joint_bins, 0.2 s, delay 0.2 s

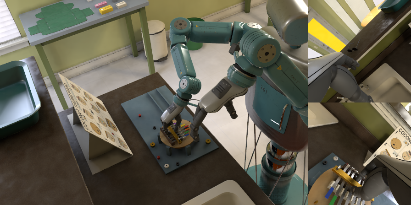R joints 107 38 -113 113 53 -67 91, 514 -148 99, 1 1 -100, 100 -6 1, 9, tips 15 30 124, 15 62 126, 6 45 62. L joints 127 20 -56 45 63 -108 19, 564 240 525, 0 0 -100, -100 0 0, 96, tips 15 12 123, 21 -106 124, 4 -106 125. Torso joints 353. Base. Camera 876 701 1137, -25 -69 -68, -89 44 -13

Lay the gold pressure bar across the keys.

130 129 129 129 131 127 126 26 128 128 128 128 128 128 128 128 128 128 128 128 128 128 128 128 255 128 128 128 128 128 128 128 128 128 128 128 128 128
